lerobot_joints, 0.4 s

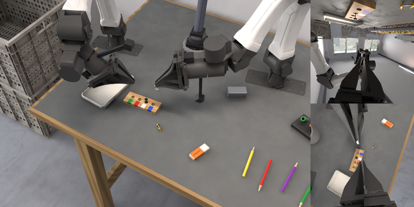R joints 13 17 91 76 56 80, 350 -101 149, -18 53 -83, 93 36 3, 6. L joints 41 -4 148 -44 59 -11, 317 -27 127, 30 -94 -14, 95 29 10, 9. Camera 1032 262 902, -61 -26 -75, -36 93 -3
{"right_j1.pos": 12.5, "right_j2.pos": 16.9, "right_j3.pos": 91.2, "right_j4.pos": 76.2, "right_j5.pos": 56.0, "right_j6.pos": 79.9, "right_grip.pos": 8, "left_j1.pos": 40.6, "left_j2.pos": -4.2, "left_j3.pos": 147.7, "left_j4.pos": -43.8, "left_j5.pos": 58.6, "left_j6.pos": -10.9, "left_grip.pos": 12}

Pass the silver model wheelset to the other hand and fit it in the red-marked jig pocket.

{"right_j1.pos": 14.3, "right_j2.pos": 16.1, "right_j3.pos": 93.8, "right_j4.pos": 73.8, "right_j5.pos": 52.9, "right_j6.pos": 88.5, "right_grip.pos": 8, "left_j1.pos": 38.3, "left_j2.pos": 2.6, "left_j3.pos": 150.4, "left_j4.pos": -63.6, "left_j5.pos": 52.0, "left_j6.pos": -7.6, "left_grip.pos": 7}
